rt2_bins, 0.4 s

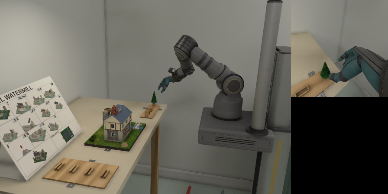R 438 -270 105, 50 30 -81, 50 -86 -1, 30, tips 13 10 104, 13 68 105, 5 37 62. Base. Camera 116 1315 566, 24 -92 -30, -97 -26 1

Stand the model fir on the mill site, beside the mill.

0 132 129 123 128 128 128 160 128 128 128 128 128 128 128 128 128 128 128 128
